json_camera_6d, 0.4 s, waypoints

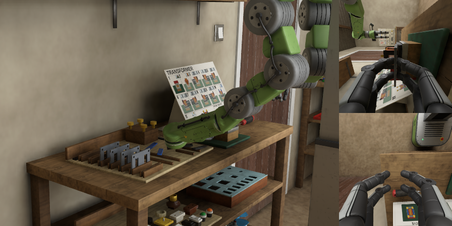R 492 -69 2142, -2 97 22, -59 17 -79, 22, tips 18 -19 146, 18 19 147, -18 19 147, -18 -19 146. L 168 47 1863, 59 -13 80, -6 98 20, 0, tips 18 6 145, 18 -8 146, -18 -7 146, -18 7 146. Base. Camera 536, 2 -97 -22
{"right": {"position": [0.492, -0.069, 2.142], "rotation": [0.803, 0.151, -0.576, -0.595, 0.165, -0.787], "gripper": 0.022, "thumb": [0.018, -0.019, 0.146], "index": [0.018, 0.019, 0.147], "middle": [-0.018, 0.019, 0.147], "ring": [-0.018, -0.019, 0.146]}, "left": {"position": [0.168, 0.047, 1.863], "rotation": [0.804, 0.162, -0.572, -0.057, 0.979, 0.197], "gripper": 0.000, "thumb": [0.018, 0.006, 0.145], "index": [0.018, -0.008, 0.146], "middle": [-0.018, -0.007, 0.146], "ring": [-0.018, 0.007, 0.146]}, "base": [0.000, 0.000, 0.000]}

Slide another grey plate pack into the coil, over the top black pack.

{"right": {"position": [0.492, -0.069, 2.142], "rotation": [0.804, 0.148, -0.576, -0.595, 0.161, -0.788], "gripper": 0.022, "thumb": [0.018, -0.019, 0.146], "index": [0.018, 0.019, 0.147], "middle": [-0.018, 0.019, 0.147], "ring": [-0.018, -0.019, 0.146]}, "left": {"position": [0.174, 0.047, 1.871], "rotation": [0.805, 0.162, -0.571, -0.057, 0.979, 0.198], "gripper": 0.000, "thumb": [0.018, -0.022, 0.127], "index": [0.018, 0.034, 0.112], "middle": [-0.018, 0.034, 0.114], "ring": [-0.018, -0.034, 0.115]}, "base": [0.000, -0.001, 0.000]}
